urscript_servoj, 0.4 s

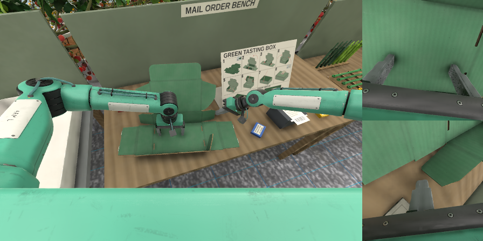R joints 82 52 -114 98 108 -26 29, 601 -196 27, 23 59 -77, -5 80 60, 0. L joints 75 25 -102 105 74 -76 84, 485 48 15, -3 0 -100, -2 100 0, 99. Torso joints 637. Base. Head 0 55. Camera 126 -1 637, 57 0 -82, 0 -100 0
servoj([1.4335, 0.9013, -1.9928, 1.7092, 1.8904, -0.4459, 0.5146]) # right
rq_move(255) # right
servoj([1.3140, 0.4379, -1.7809, 1.8259, 1.2869, -1.3314, 1.4617]) # left
rq_move(25) # left
set_torso([0.637])
set_base([0.000, 0.000, 0.0000])
set_head([-0.0005, 0.9600])

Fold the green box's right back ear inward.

servoj([1.4938, 0.8891, -2.0906, 1.8467, 1.7385, -0.3819, 0.7299]) # right
servoj([1.3056, 0.4392, -1.7858, 1.8186, 1.2937, -1.3251, 1.4428]) # left
rq_move(24) # left
set_torso([0.635])
set_base([0.000, 0.000, -0.0010])
